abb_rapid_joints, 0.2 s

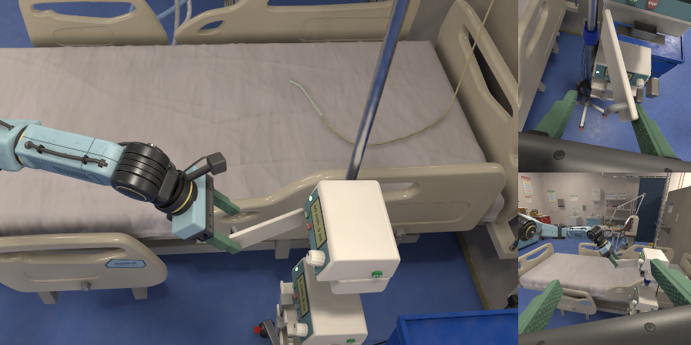R joints 52 27 -16 94 -58 84 -58, 443 -107 1426, -18 98 -7, 95 19 25, 110. L joints -23 72 23 124 58 -62 -152, 422 447 1184, 64 -1 -77, -1 -100 0, 68. Torso joints 503. Camera 406 -25 1928, 8 62 -78, 100 -8 4
T_ROB_R: MoveAbsJ [51.5,27.3,-15.8,93.9,-57.9,83.9,-58.1], vmax, fine, tool0;
T_ROB_R: g_MoveTo 110.0;
T_ROB_L: MoveAbsJ [-23.4,71.9,23.4,123.6,58.0,-62.3,-152.1], vmax, fine, tool0;
T_ROB_L: g_MoveTo 67.5;
Set_torso [503.2];

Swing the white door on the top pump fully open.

T_ROB_R: MoveAbsJ [51.5,27.3,-15.8,93.9,-58.0,83.9,-58.1], vmax, fine, tool0;
T_ROB_L: MoveAbsJ [-27.1,67.5,30.0,122.9,57.8,-64.9,-155.2], vmax, fine, tool0;
